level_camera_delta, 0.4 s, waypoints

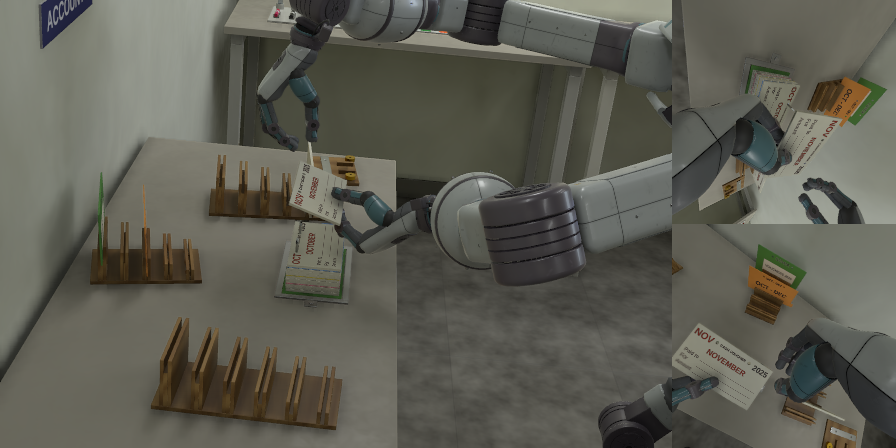R -9 683 1831, 41 91 -2, -91 41 0, 15, tips 21 40 153, 34 76 154, 9 76 155. L 65 759 1721, -73 -23 64, 31 -95 1, 0, tips 21 -48 152, 28 -66 154, 7 -66 154. Base. Camera 907, 4 42 91, 100 -8 0

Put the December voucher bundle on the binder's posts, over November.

R515525590500496536501t500500500i500500500m500500500 L504518501496499464500t505466484i501523489m500512494 B500500500
